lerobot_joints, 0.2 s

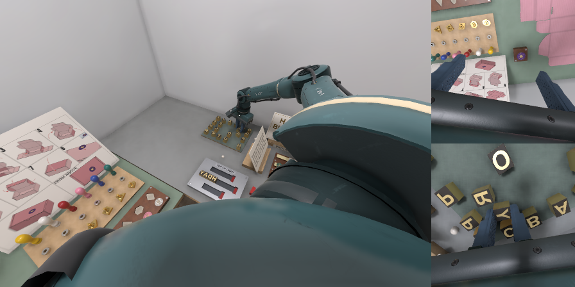R joints 77 63 -114 59 -76 57 -98, 451 -547 32, 0 0 -100, 100 2 0, 23. L joints -28 123 35 93 119 -91 21, 433 392 400, 0 0 -100, 0 100 0, 110. Torso joints 468. Base. Head -41 49. Camera 88 -51 593, 49 -43 -76, -66 -75 0
{"right_j1.pos": 77.0, "right_j2.pos": 63.3, "right_j3.pos": -113.7, "right_j4.pos": 59.4, "right_j5.pos": -75.7, "right_j6.pos": 56.6, "right_j7.pos": -98.0, "right_grip.pos": 21, "left_j1.pos": -27.6, "left_j2.pos": 122.8, "left_j3.pos": 34.9, "left_j4.pos": 93.4, "left_j5.pos": 118.8, "left_j6.pos": -91.1, "left_j7.pos": 21.1, "left_grip.pos": 100, "t1.pos": 468.1, "forward.pos": 0.0, "left.pos": 0.0, "turn_left.pos": 0.0, "pan.pos": -41.0, "tilt.pos": 49.0}

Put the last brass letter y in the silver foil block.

{"right_j1.pos": 84.5, "right_j2.pos": 66.5, "right_j3.pos": -117.4, "right_j4.pos": 65.4, "right_j5.pos": -77.4, "right_j6.pos": 59.5, "right_j7.pos": -94.2, "right_grip.pos": 0, "left_j1.pos": -27.4, "left_j2.pos": 122.7, "left_j3.pos": 34.9, "left_j4.pos": 93.4, "left_j5.pos": 118.8, "left_j6.pos": -91.2, "left_j7.pos": 21.1, "left_grip.pos": 100, "t1.pos": 467.2, "forward.pos": 0.0, "left.pos": 0.1, "turn_left.pos": 0.0, "pan.pos": -41.0, "tilt.pos": 49.0}
